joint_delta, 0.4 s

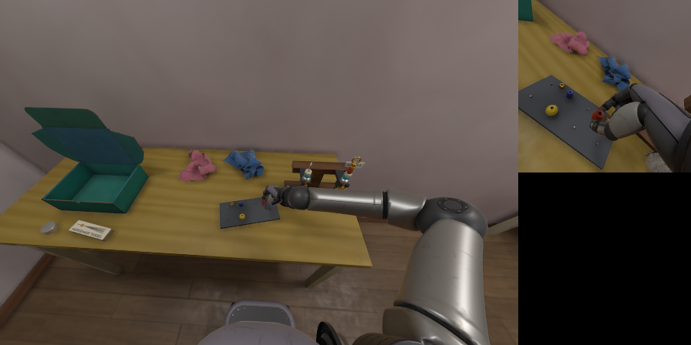R joints 92 46 62 113 -136 -30 89, 480 -2 107, -10 39 -91, 97 25 0, 6, tips 12 25 104, 13 51 105, 6 37 55, -8 34 49. Torso joints 844. Base. Camera 129 2 694, 65 3 -76, 5 -100 0

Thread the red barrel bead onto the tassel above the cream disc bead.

R731569419509907523166494t501509497i501491497m500500498r500500498 B500500500
